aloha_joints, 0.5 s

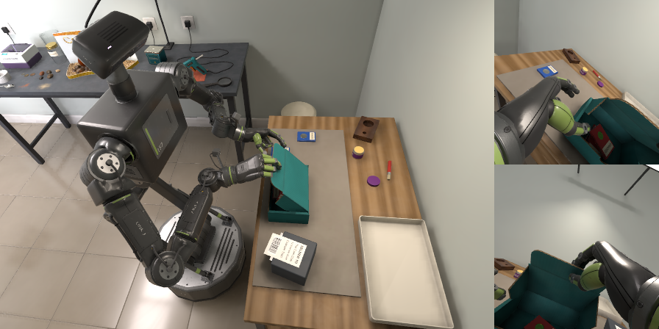R joints 44 32 -79 126 -42 -63 92, 461 24 1009, 74 43 -51, 53 9 84, 1, tips 15 36 124, 23 52 125, 6 52 124, -10 41 65, -21 39 59. L joints 4 39 -43 139 -28 -81 141, 427 164 930, 76 -47 -44, -49 -87 9, 69, tips 15 -5 125, 23 -89 125, 6 -89 126, -10 -41 63, -22 -40 57. Torso joints 425. Base. Camera 607 -579 1764, -24 60 -76, 96 27 -9
[0.078, 0.678, -0.753, 2.419, -0.484, -1.415, 2.467, 0.72, 0.015, -0.005, 0.125, 0.023, -0.089, 0.125, 0.006, -0.089, 0.126, -0.010, -0.041, 0.063, -0.022, -0.040, 0.057, 0.763, 0.564, -1.381, 2.203, -0.732, -1.094, 1.609, 0.01, 0.015, 0.036, 0.124, 0.023, 0.052, 0.125, 0.006, 0.052, 0.124, -0.010, 0.041, 0.065, -0.021, 0.039, 0.059, 0.425, 0.000, 0.000, 0.000]

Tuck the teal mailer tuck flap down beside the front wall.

[0.451, 0.956, -0.582, 2.176, 0.631, -1.156, 2.063, 0.73, 0.015, -0.004, 0.125, 0.023, -0.088, 0.125, 0.006, -0.089, 0.125, -0.010, -0.040, 0.066, -0.022, -0.040, 0.059, 0.748, 0.565, -1.384, 2.189, -0.789, -1.079, 1.630, 0.01, 0.015, 0.045, 0.121, 0.022, 0.046, 0.123, 0.006, 0.048, 0.123, -0.010, 0.041, 0.060, -0.020, 0.039, 0.055, 0.424, 0.000, 0.000, 0.000]
